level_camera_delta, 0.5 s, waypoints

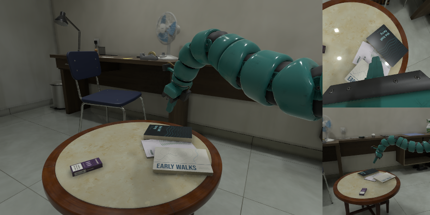R 38 221 683, -24 88 42, 62 -19 76, 0. Camera 852, 1 30 95, 100 -3 0

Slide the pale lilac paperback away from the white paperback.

R501595500
